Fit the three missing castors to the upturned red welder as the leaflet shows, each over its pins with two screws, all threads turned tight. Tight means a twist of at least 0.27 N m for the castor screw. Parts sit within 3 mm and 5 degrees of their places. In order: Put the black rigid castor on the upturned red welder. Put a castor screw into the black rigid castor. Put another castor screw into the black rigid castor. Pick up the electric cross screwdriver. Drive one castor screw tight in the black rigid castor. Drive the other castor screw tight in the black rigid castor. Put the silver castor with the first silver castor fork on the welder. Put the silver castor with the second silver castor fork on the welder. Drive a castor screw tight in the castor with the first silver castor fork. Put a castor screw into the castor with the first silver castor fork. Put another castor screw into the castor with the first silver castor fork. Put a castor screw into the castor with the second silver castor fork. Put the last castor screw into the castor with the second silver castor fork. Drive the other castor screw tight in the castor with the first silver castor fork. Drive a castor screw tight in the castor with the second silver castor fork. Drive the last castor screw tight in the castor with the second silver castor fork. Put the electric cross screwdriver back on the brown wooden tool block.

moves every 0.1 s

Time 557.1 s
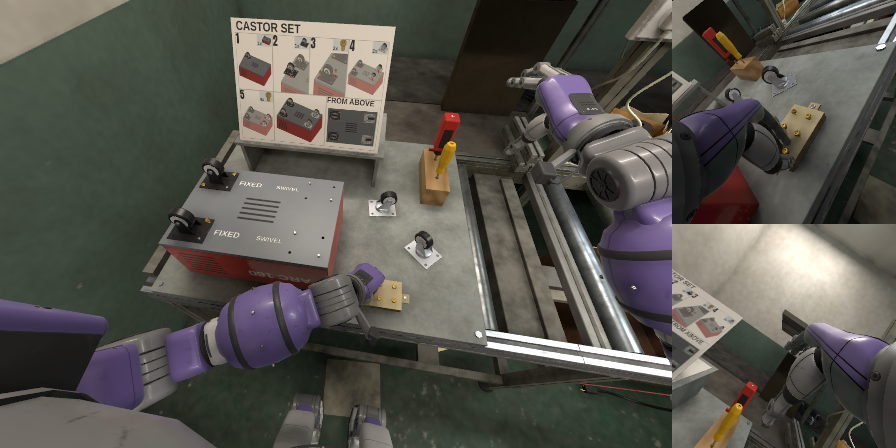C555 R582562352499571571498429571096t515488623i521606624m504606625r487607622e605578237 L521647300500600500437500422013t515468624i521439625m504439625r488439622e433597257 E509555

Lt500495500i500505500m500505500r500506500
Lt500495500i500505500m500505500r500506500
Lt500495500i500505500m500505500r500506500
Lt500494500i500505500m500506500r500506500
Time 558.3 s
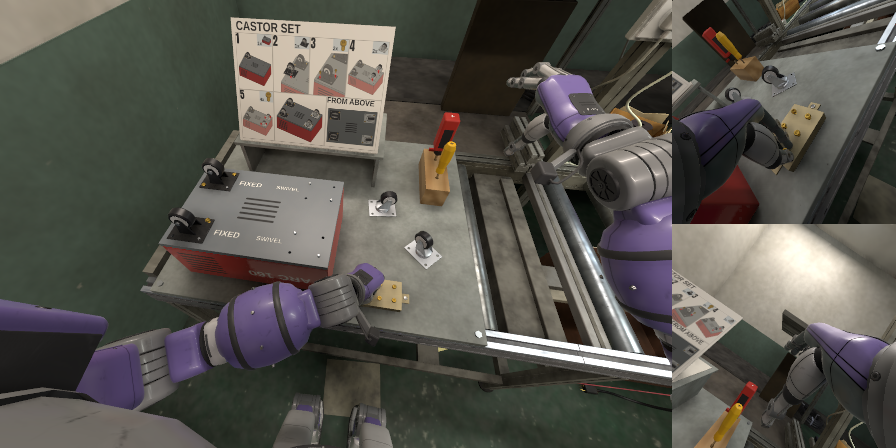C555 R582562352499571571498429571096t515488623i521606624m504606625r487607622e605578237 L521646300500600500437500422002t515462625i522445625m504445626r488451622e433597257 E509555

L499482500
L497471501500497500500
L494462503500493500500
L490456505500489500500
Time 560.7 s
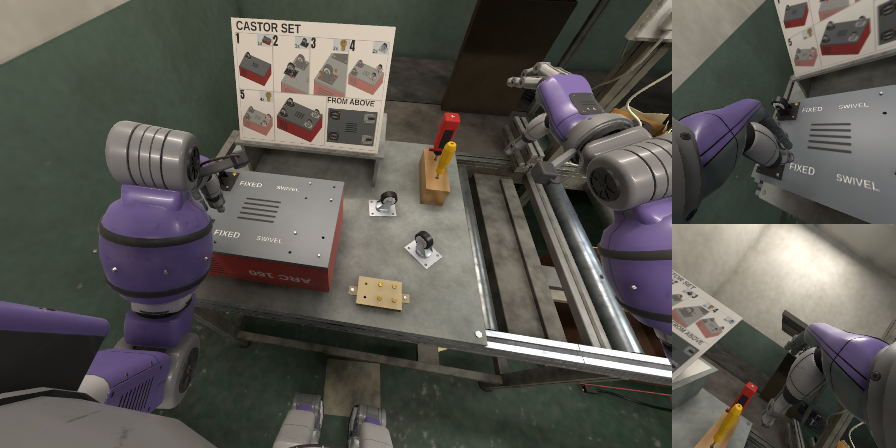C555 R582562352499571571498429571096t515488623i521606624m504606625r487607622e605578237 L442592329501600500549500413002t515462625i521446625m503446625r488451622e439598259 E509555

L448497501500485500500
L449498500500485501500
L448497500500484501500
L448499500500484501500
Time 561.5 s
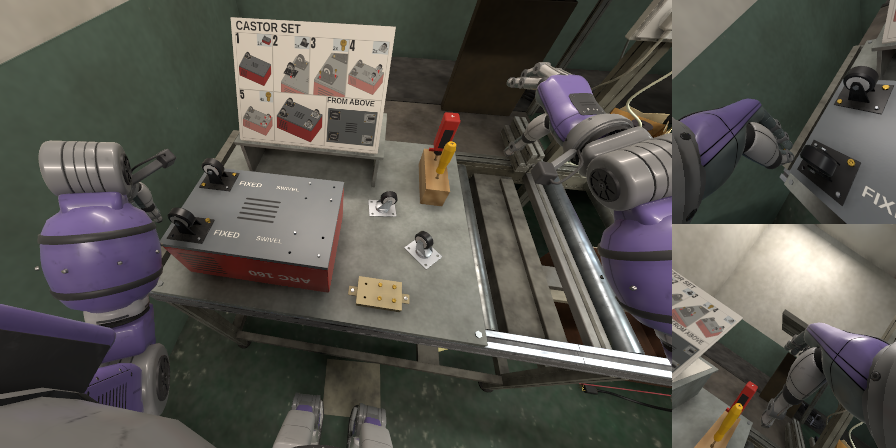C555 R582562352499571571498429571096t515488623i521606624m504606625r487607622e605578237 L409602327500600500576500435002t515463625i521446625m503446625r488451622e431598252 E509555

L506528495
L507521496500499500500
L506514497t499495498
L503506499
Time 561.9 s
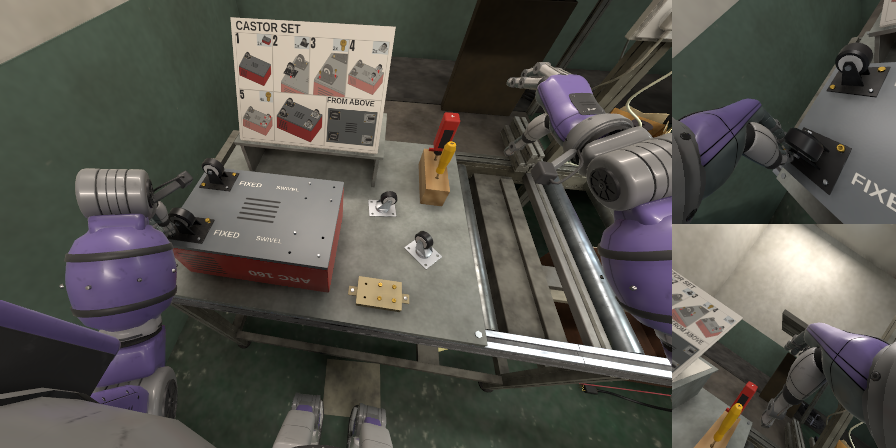C555 R582562352499571571498429571096t515488623i521606624m504606625r487607622e605578237 L412610326500600500577500436002t515462625i521446625m503446625r488451622e435600245 E509555

hold
hold
hold
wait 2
Lt499494499i500503499
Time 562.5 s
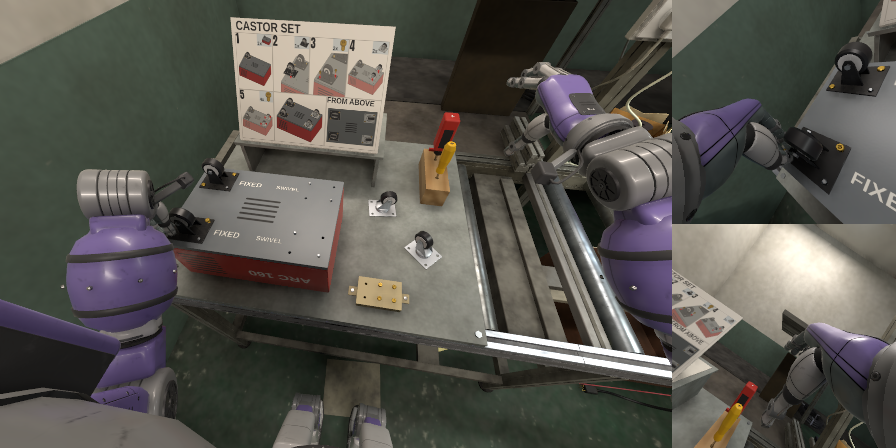C555 R582562352499571571498429571096t515488623i521606624m504606625r487607622e605578237 L412610326500600500577500436002t515462624i521446625m503446625r488451622e435600245 E509555

L501501498t499493499i500504499
L502502497t500493498
hold
L501502500
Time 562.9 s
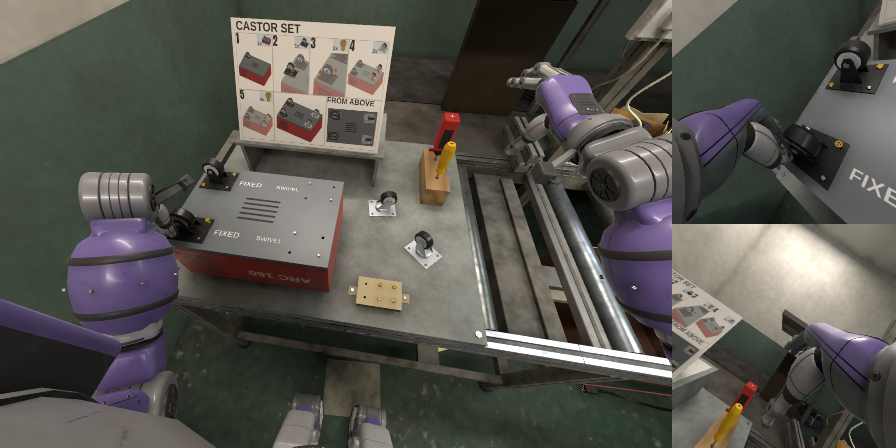C555 R582562352499571571498429571096t515488623i521606624m504606625r487607622e605578237 L412611325500600500577500436001t515462624i521446625m503445625r488451622e436600244 E509555

hold
L500502500
hold
L500500500
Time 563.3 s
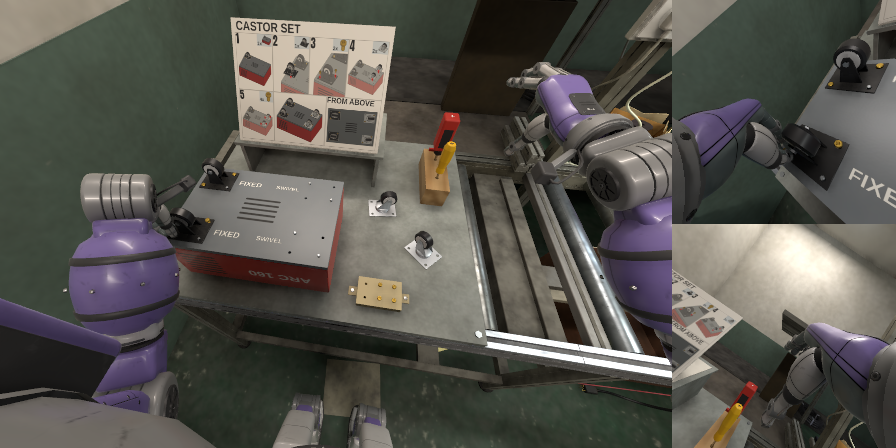C555 R582562352499571571498429571096t515488623i521606624m504606625r487607622e605578237 L412611325500600500577500436001t515462624i521447625m503445626r488451622e436600244 E509555

hold
hold
hold
hold
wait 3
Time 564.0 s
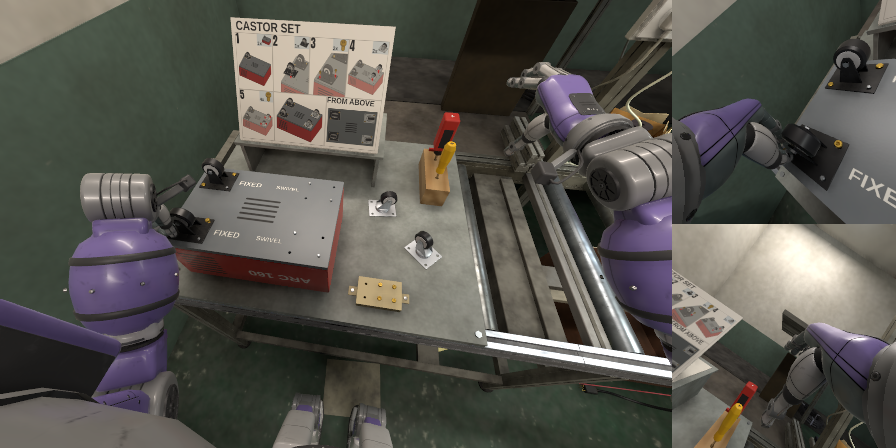C555 R582562352499571571498429571096t515488623i521606624m504606625r487607622e605578237 L412611325500600500577500436001t515462624i521447625m503445626r488451622e436600244 E509555

L500499500
L500499499
L501499499
L501500499
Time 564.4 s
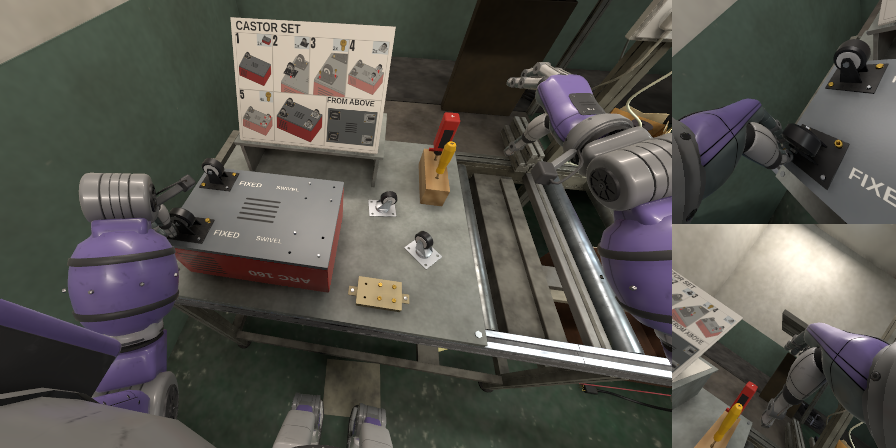C555 R582562352499571571498429571096t515488623i521606624m504606625r487607622e605578237 L413611325500600500577500436001t515462624i521446625m503445626r488451622e436600244 E509555

L500501499m501505498
hold
L500501500
L500502500
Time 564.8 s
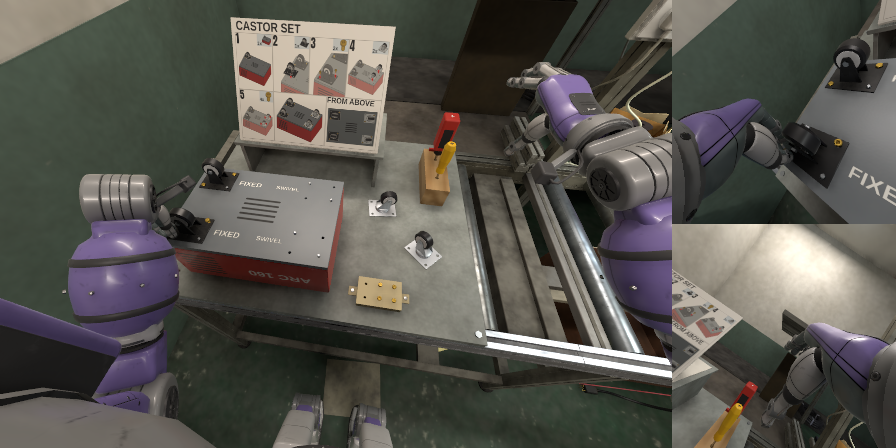C555 R582562352499571571498429571096t515488623i521606624m504606625r487607622e605578237 L413611325500600500577500436001t515462624i521446625m504446626r488451622e436600244 E509555

hold
L500500500
hold
hold
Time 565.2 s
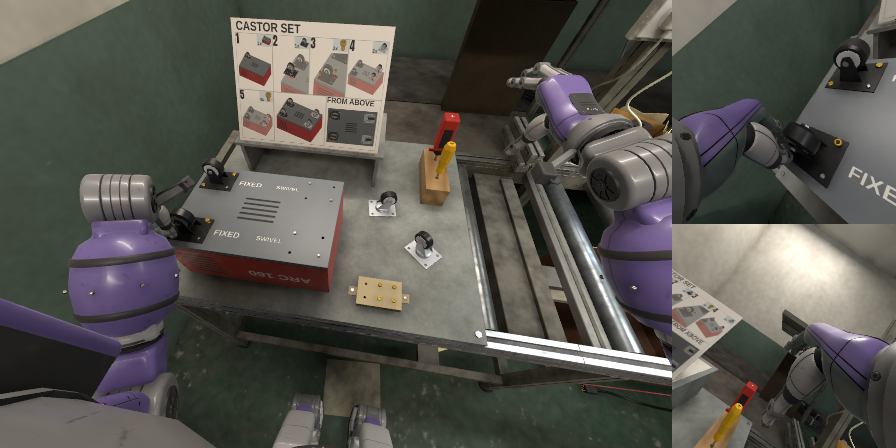C555 R582562352499571571498429571096t515488623i521606624m504606625r487607622e605578237 L413611325500600500577500436001t515462624i521447625m504446626r488451622e436600244 E509555

hold
hold
hold
L500500500
L500499500
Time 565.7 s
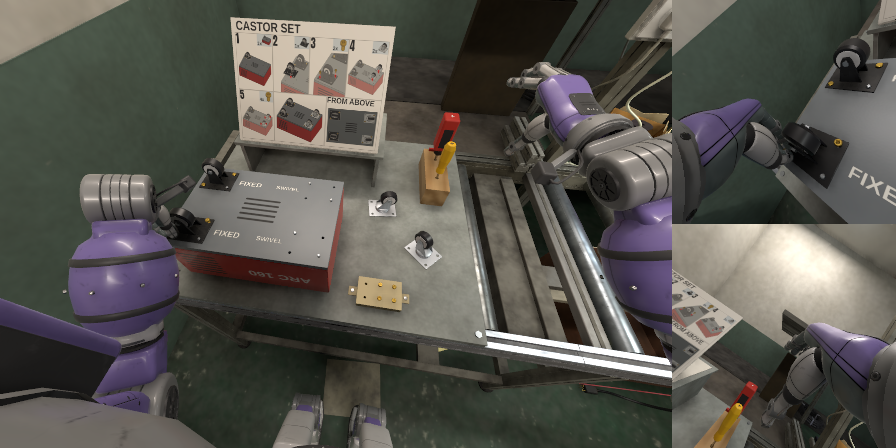C555 R582562352499571571498429571096t515488623i521606624m504606625r487607622e605578237 L413611325500600500577500436001t515462624i521447625m504446626r488451622e436600244 E509555

hold
L499499502
L497499503
L498500502
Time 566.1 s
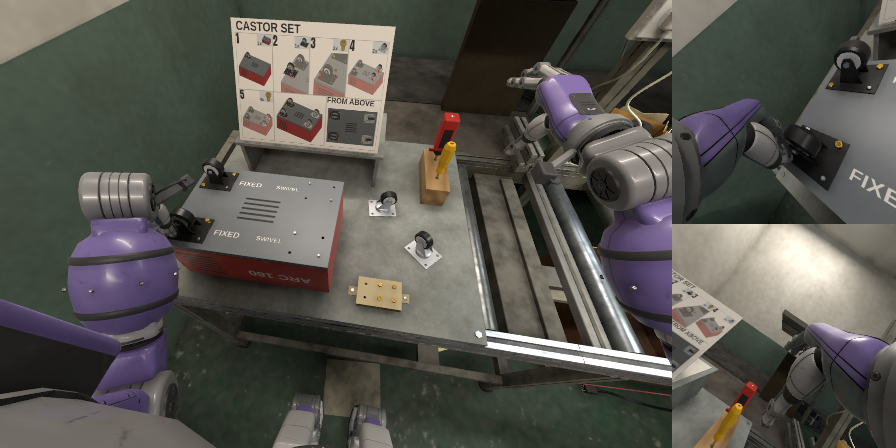C555 R582562352499571571498429571096t515488623i521606624m504606625r487607622e605578237 L412611325500600500577500436001t515462624i521447625m504446626r488451622e436600245 E509555

L499501501
L500502500
hold
L500501500
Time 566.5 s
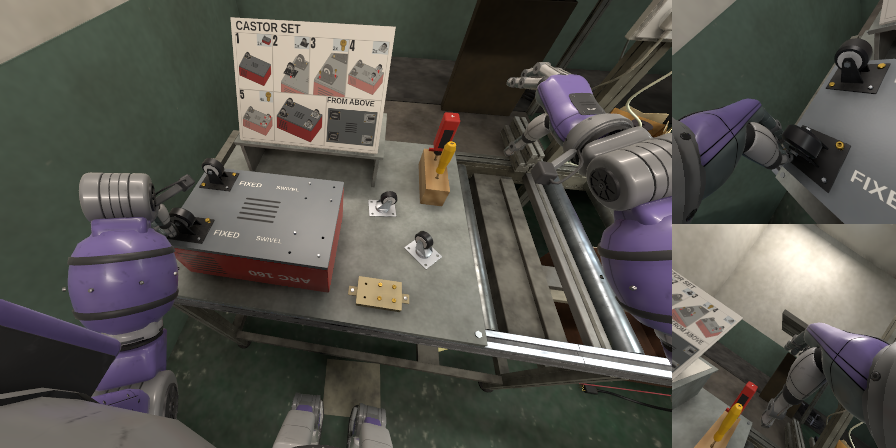C555 R582562352499571571498429571096t515488623i521606624m504606625r487607622e605578237 L412611325500600500577500436001t515462624i521447625m504446626r488451622e436600244 E509555

L500501500
L500502500
hold
L500502500
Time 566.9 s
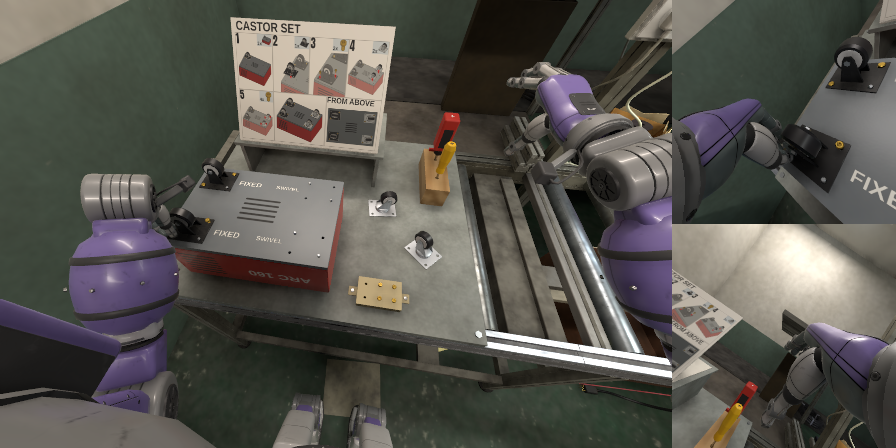C555 R582562352499571571498429571096t515488623i521606624m504606625r487607622e605578237 L412612326500600500577500436001t515462624i521447625m504446626r488451622e436600244 E509555

L500502500
L500502500
L500502500
hold
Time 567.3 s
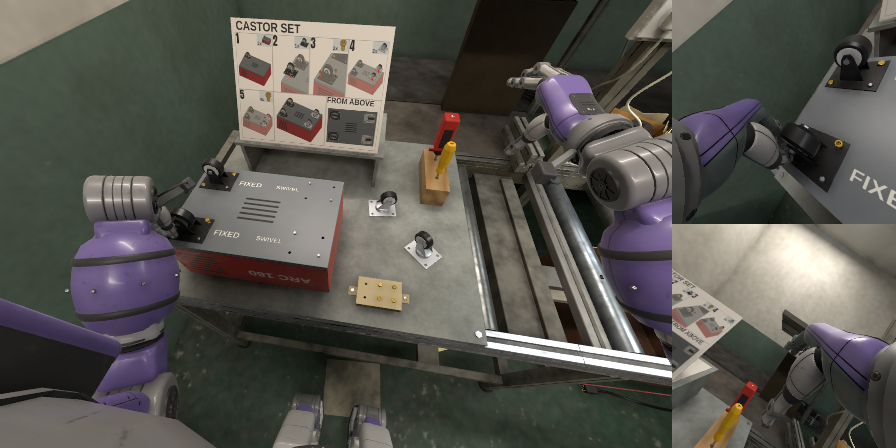C555 R582562352499571571498429571096t515488623i521606624m504606625r487607622e605578237 L412613326500600500577500436001t515462625i521447625m504446626r488451622e436600244 E509555

L500500500
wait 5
Lt501494498m500504498
Lt500497499i500501499m500502499
Lt500501500i500499500m500499500
Lr500499500
Lt500502500i500498500m500498500r500498500
Lt500502500i500498500m500498500r500497500
Lt500504500i500496500m500496500r500495500
Lt500507500i500492500m500491500r500489500
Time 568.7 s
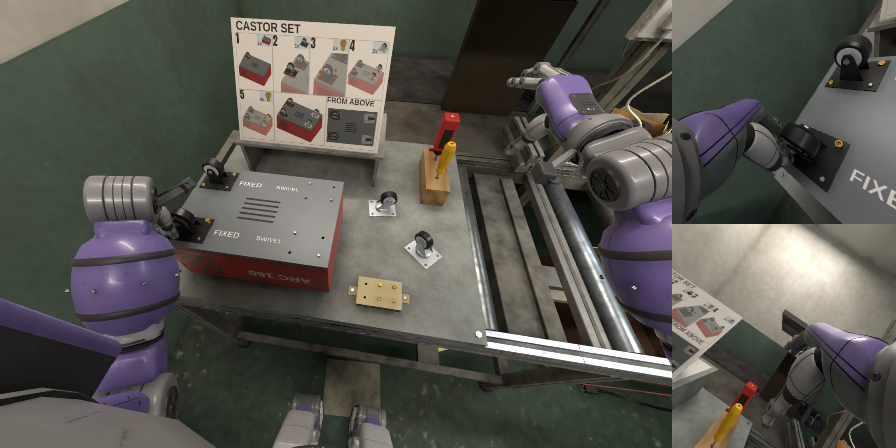C555 R582562352499571571498429571096t515488623i521606624m504606625r487607622e605578237 L412613325500600500577500436008t515466625i522443625m504443626r488448622e436600244 E509555

Lt500505500m500494500r500492499
Lr500492500
hold
L499494500
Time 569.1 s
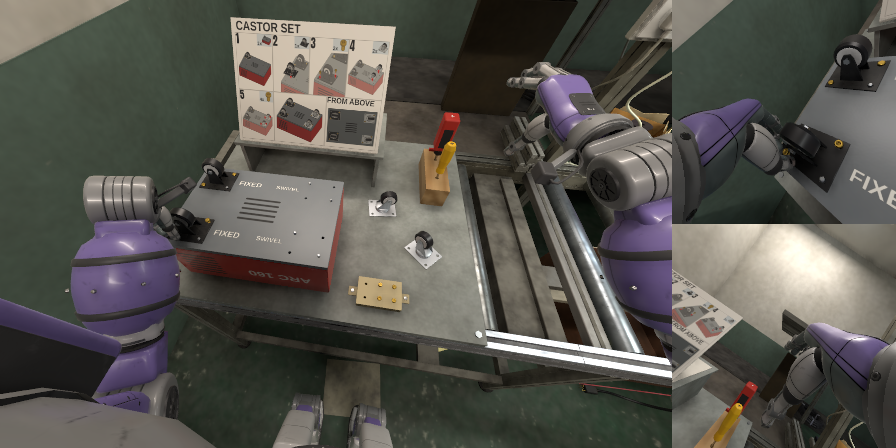C555 R582562352499571571498429571096t515488623i521606624m504606625r487607622e605578237 L412613325500600500577500436019t515470625i522436625m504437626r488438622e436600244 E509555

L498484501i499500500
L495473503t500499500
L492465504
L493460504501502500500
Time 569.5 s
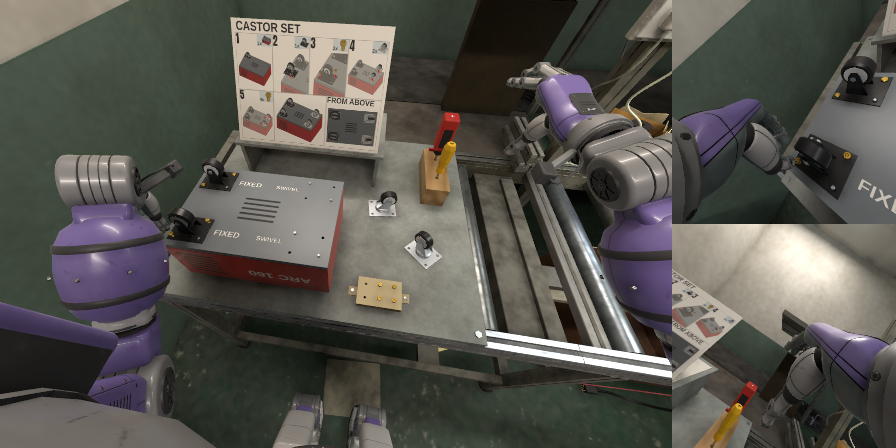C555 R582562352499571571498429571096t515488623i521606624m504606625r487607622e605578237 L410602326500600500577500436018t515470625i521436625m504437626r488437622e433599250 E509555

L497458502502504501500
L499468500505508502500
L500485499508512502500
L500494498510514503500
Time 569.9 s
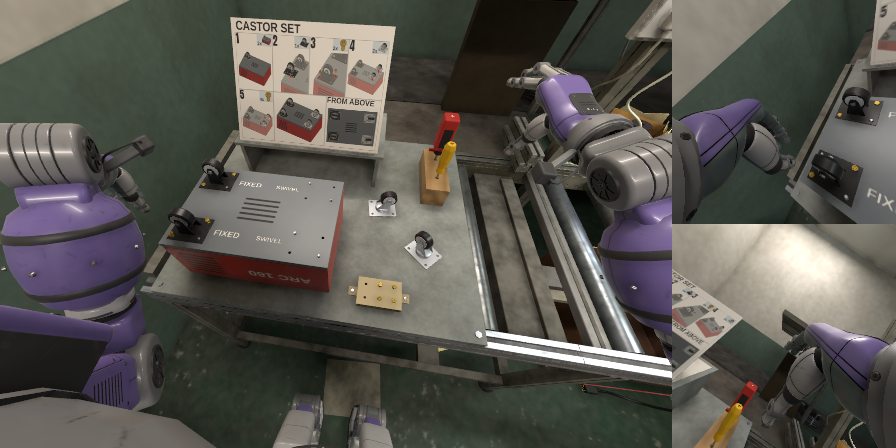C555 R582562352499571571498429571096t515488623i521606624m504606625r487607622e605578237 L409589327498600508568507427018t515470625i521436625m504437626r488437622e429597254 E509555

L500495498511515503500
L500495499510515503500
L499495499510515503500
L499496498511514502500
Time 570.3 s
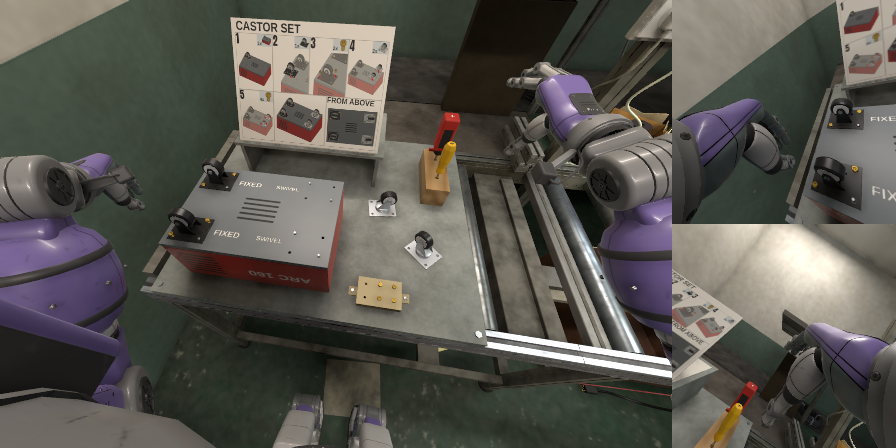C555 R582562352499571571498429571096t515488623i521606624m504606625r487607622e605578237 L409587327497597524549522416018t515470625i521436625m504437626r488437622e428598243 E509555

L499496498511514502500
L500496498510515503500
L500496498510515503500
L499496498511514502500
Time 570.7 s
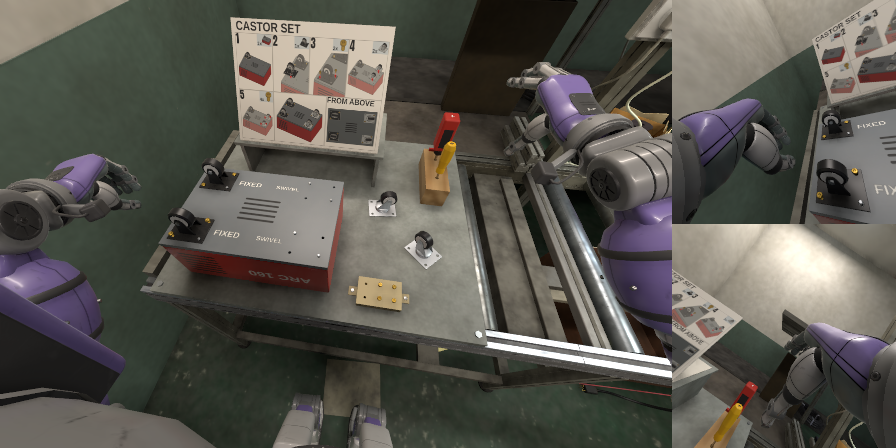C555 R582562352499571571498429571096t515488623i521606624m504606625r487607622e605578237 L409584327501592539529537412018t515470625i521436625m504437626r488437622e427598232 E509555

L499495498511514502500
L499495498510515503500
L499496499510515503500
L500496499511515503500
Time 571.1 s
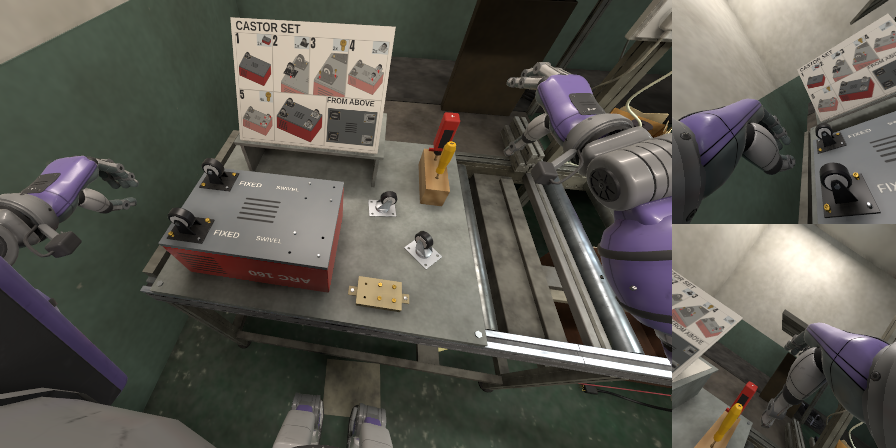C555 R582562352499571571498429571096t515488623i521606624m504606625r487607622e605578237 L409582327507585552507552415018t515470625i521436625m504437626r488437622e424595223 E509555

L500495499511515503500
L499495499510514502500
L499496499509513502500
L499497499508511502500
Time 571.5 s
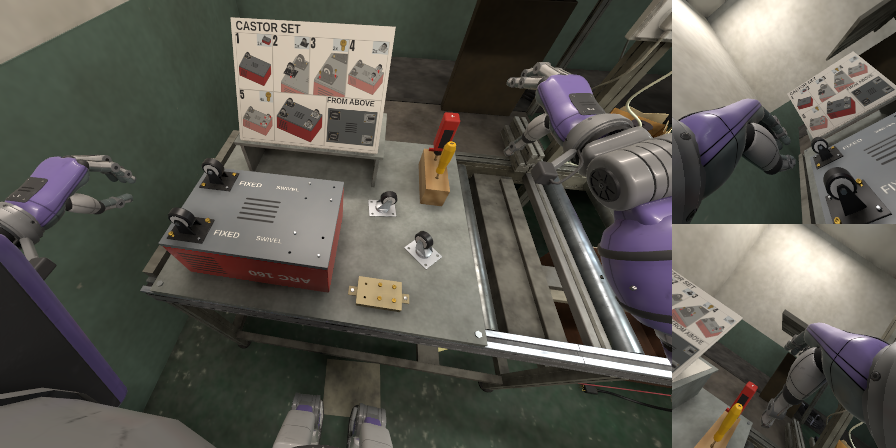C555 R582562352499571571498429571096t515488623i521606624m504606625r487607622e605578237 L409580327516577562487564424018t515470625i521436625m504437626r488437622e420592218 E509555

L500497499507509501500
L500498500505507501500
L500498500504506501500
hold
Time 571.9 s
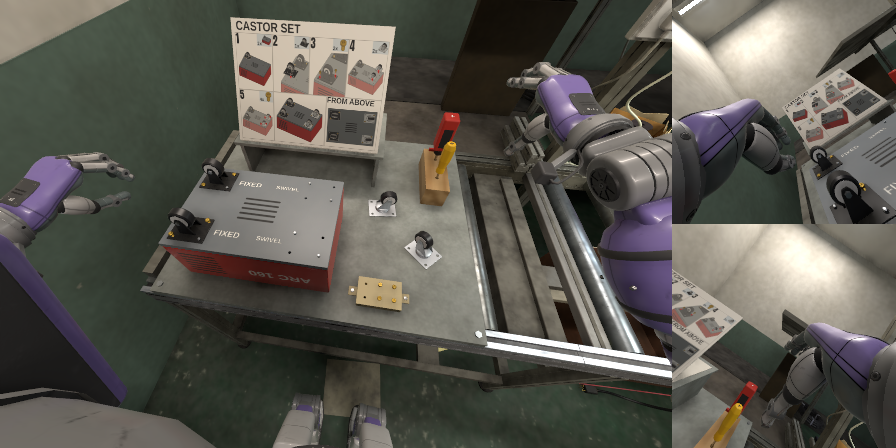C555 R582562352499571571498429571096t515488623i521606624m504606625r487607622e605578237 L409578327522571566477570432018t515470625i521436625m504437626r488437622e419592219 E509555

L500500500501501500500
hold
hold
B500500502
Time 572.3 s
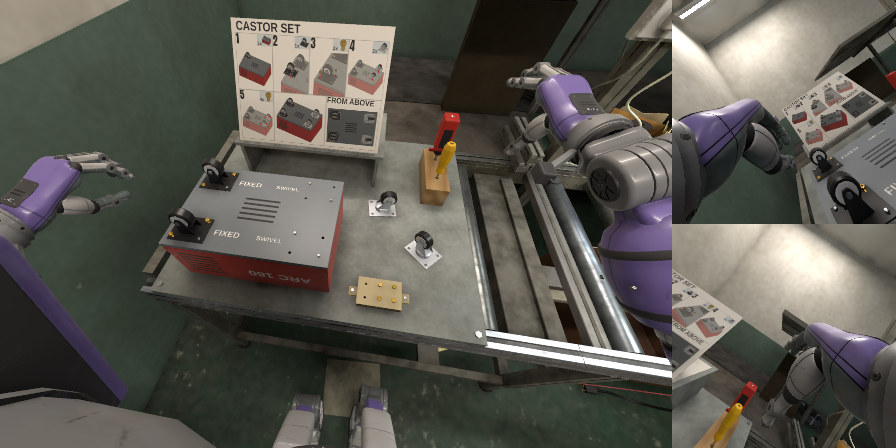C555 R582562352499571571498429571096t515488623i521606624m504606625r487607622e605578237 L409578327523571567477571433018t515470625i521436625m504437626r488437622e419592219 E509555

B501500510
B503499523
B505498538
B507498551
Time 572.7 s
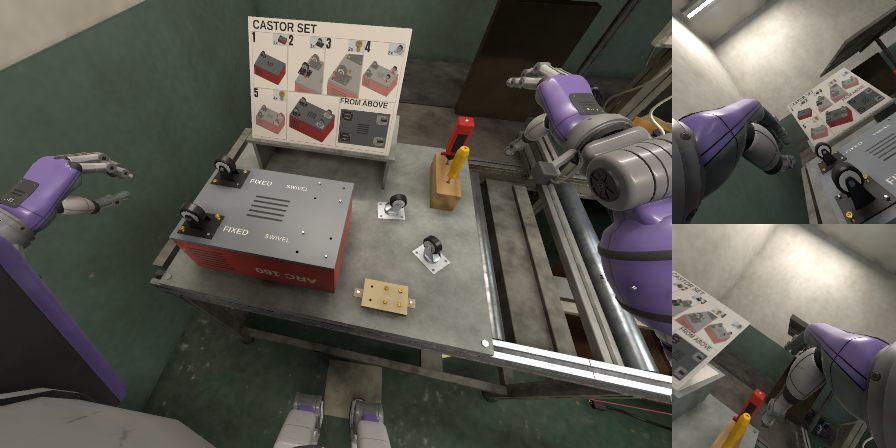C555 R582562352499571571498429571096t515488623i521606624m504606625r487607622e605578237 L409578327523571567477571433018t515470625i521436625m504437626r488437622e419592219 E509555

B508498559
B509497567
B510497572
B509498571
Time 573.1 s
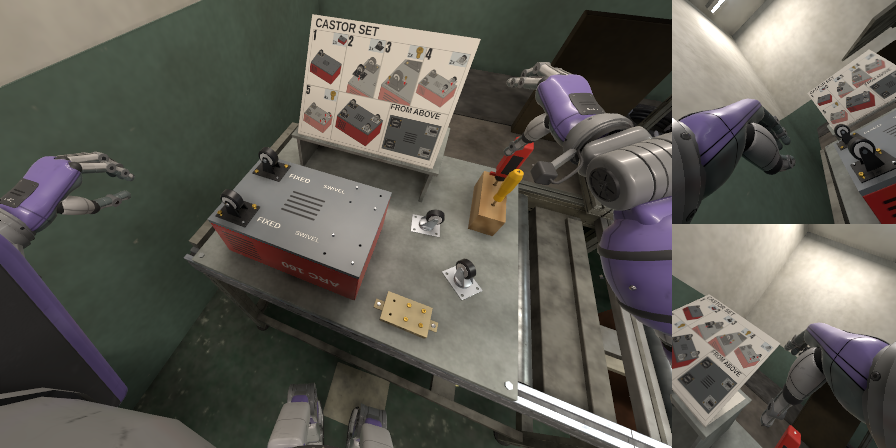C555 R582562352499571571498429571096t515488623i521606624m504606625r487607622e605578237 L409578327523571567477571433018t515470625i521436625m504437626r488437622e419592219 E509555

B509498570
B508498564
B507498555
B506498544
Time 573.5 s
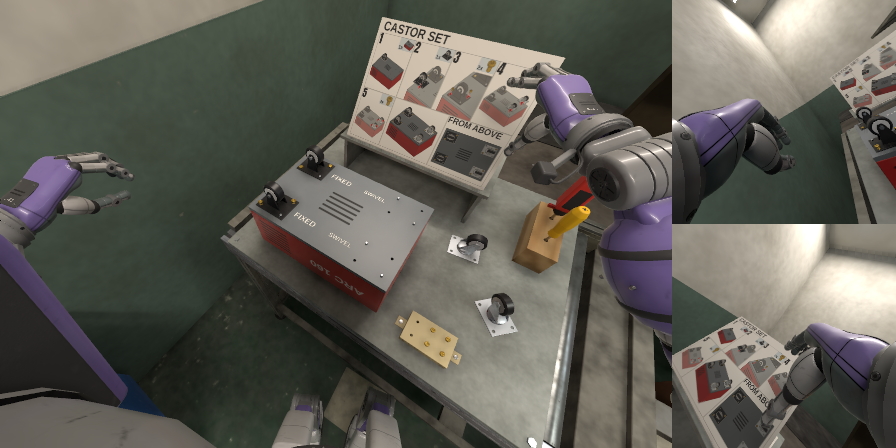C555 R582562352499571571498429571096t515488623i521606624m504606625r487607622e605578237 L409578326523571567477571433018t515470625i521436625m504437626r488437622e419592219 E509555

B504498531
B502499516
hold
hold
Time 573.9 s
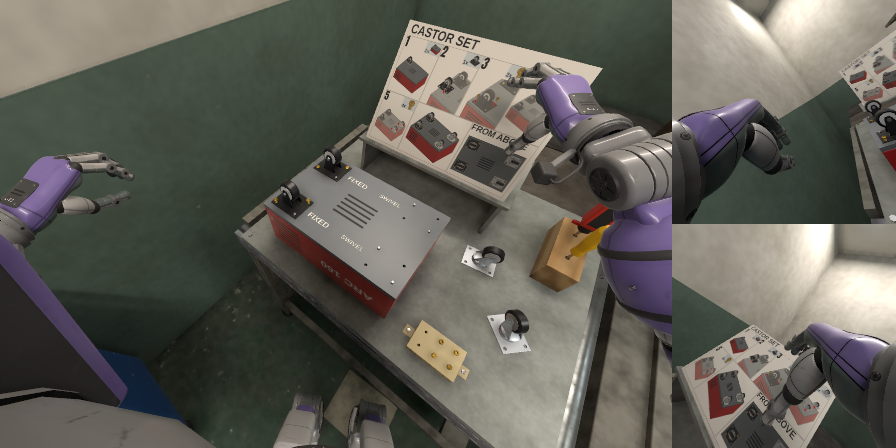C555 R582562352499571571498429571096t515488623i521606624m504606625r487607622e605578237 L409578327523571567477571433018t515470625i521436625m504437626r488437622e419592219 E509555

hold
hold
hold
E492497
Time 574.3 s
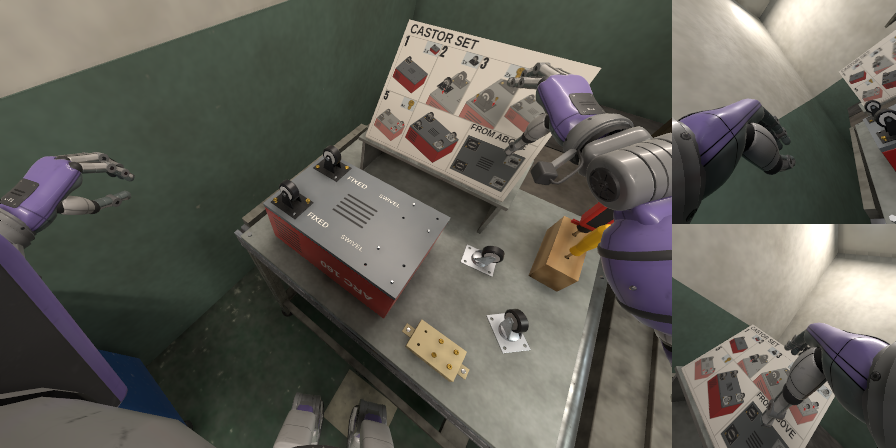C555 R582562352499571571498429571096t515488623i521606624m504606625r487607622e605578237 L409578326523571567477571433018t515470625i521436625m504437626r488437622e419592219 E509555

E468487
E438475
E417466
E417466
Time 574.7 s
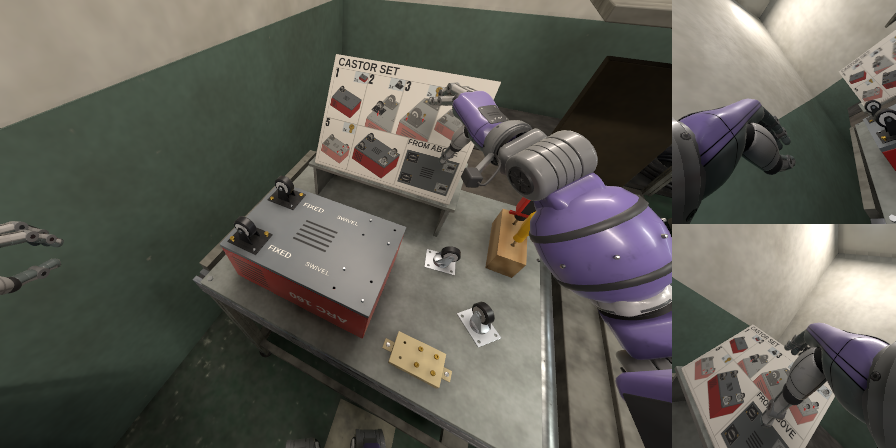C549 R548564367481571568480429568096t515488623i521606624m504606625r487607622e600580261 L387580297505571571495571429018t515470625i521436625m504437626r488437622e424594196 E494549

E440475
hold
hold
hold
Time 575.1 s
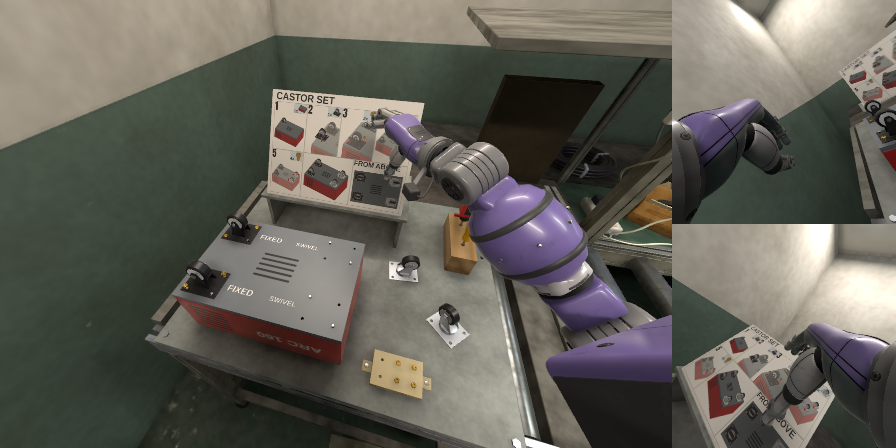C545 R526565371470571564470429564096t515488623i521606624m504606625r487607622e593582275 L378582277494571570506571430018t515470625i521436625m504437626r488437622e430596183 E485545

hold
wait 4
Ri501500500r500487501
Ri502500500m501500500r500460494
Ri502500500m502500500r502440468
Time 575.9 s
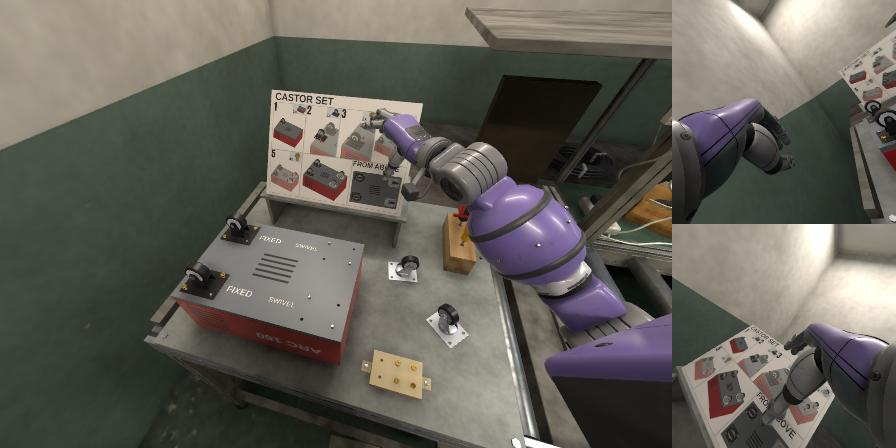C545 R525565371470571564469429564096t515488623i523605624m505606625r487576619e593582275 L378582277494571570506571430018t515470625i521436625m504437626r488437622e431596183 E485545

Rm502500500r503451451
Rr503478454
hold
hold
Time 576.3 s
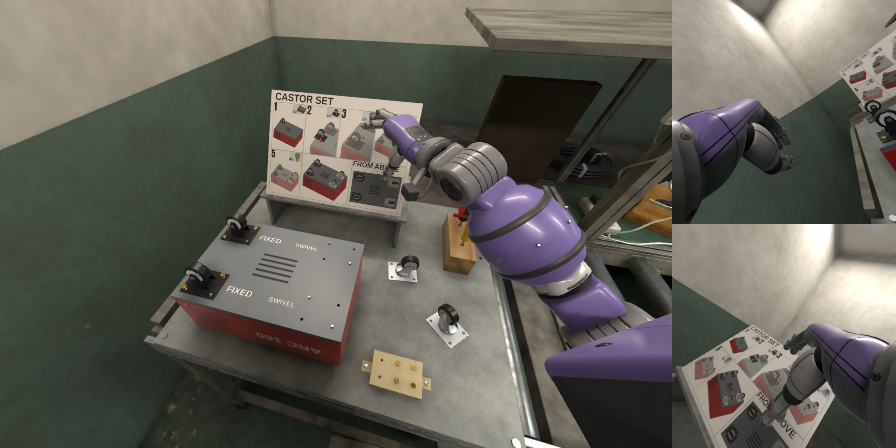C545 R525565371470571564469429564096t515488623i523606624m506606625r490540567e593582275 L378582277493571570506571430018t515470625i521436625m504437626r488437622e431596183 E485545

R509502503497502500500t500501500i500497501m500499500
R520503506494505499500t500506501i500490501m500493500
R529504508491507499500t500509501i500487501m500488500
R536506510489509499500t500508501i501495500m500488500
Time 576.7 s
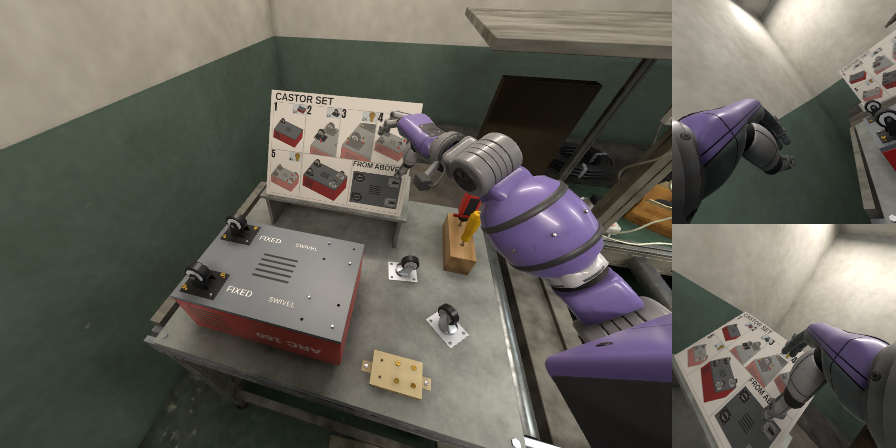C545 R535567374476578558475437573085t515495624i523594626m506597625r490540566e596579276 L378582277494571570506571430018t515470625i521436625m504437626r488437622e431596183 E485545

R540507512488510499500t500506500i501496500m500495500
R542507513487511499500t500505500m500497500
R544509514487512498500t500510501i500495500m500496500r500500499
R543510513487511498500t500502500i500499500m500498500
